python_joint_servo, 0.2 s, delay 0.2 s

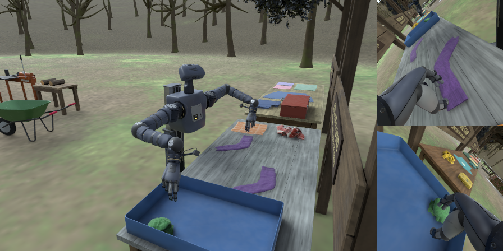R joints 75 83 -73 78 55 -72 61, 502 -687 940, 1 -2 -100, 48 -88 2, 59, tips 15 11 124, 24 85 126, 6 83 125, -10 40 66, -22 39 60. L joints 66 100 -80 112 127 -63 -77, 346 398 882, 0 -2 -100, -24 97 -2, 39, tips 15 -20 124, 24 -74 126, 6 -74 126, -10 -40 66, -21 -39 60. Torso joints 631. Base. Camera 1153 -1396 1616, -59 73 -34, 79 62 -2
right.servo_j([1.316, 1.444, -1.270, 1.358, 0.957, -1.254, 1.061])
right.gripper.move(0.059)
right.move_thumb(0.015, 0.011, 0.124)
right.move_index(0.024, 0.085, 0.126)
right.move_middle(0.006, 0.083, 0.125)
right.move_ring(-0.010, 0.040, 0.066)
right.move_little(-0.022, 0.039, 0.060)
left.servo_j([1.155, 1.747, -1.394, 1.959, 2.216, -1.094, -1.346])
left.gripper.move(0.039)
left.move_thumb(0.015, -0.020, 0.124)
left.move_index(0.024, -0.074, 0.126)
left.move_middle(0.006, -0.074, 0.126)
left.move_ring(-0.010, -0.040, 0.066)
left.move_little(-0.021, -0.039, 0.060)
torso.move(0.631)
base.move(0.000, 0.000, 0.000)

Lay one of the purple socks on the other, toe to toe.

right.servo_j([1.275, 1.477, -1.248, 1.629, 0.983, -1.239, 1.081])
right.gripper.move(0.044)
right.move_thumb(0.015, 0.016, 0.124)
right.move_index(0.024, 0.075, 0.126)
right.move_middle(0.006, 0.075, 0.125)
right.move_little(-0.021, 0.039, 0.059)
left.gripper.move(0.040)
left.move_index(0.024, -0.075, 0.125)
left.move_middle(0.006, -0.075, 0.125)
left.move_ring(-0.010, -0.041, 0.066)
